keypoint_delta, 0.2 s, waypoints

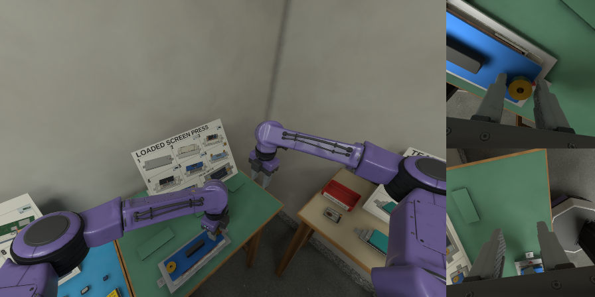R 140 496 439, 0 100 0, 64 0 -77, 44. L -26 619 307, 0 100 0, 50 0 87, 38. Base. Camera 671, 0 62 79, 100 0 0

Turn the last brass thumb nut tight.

R500500500 L500500500464500508534500493 B500500500
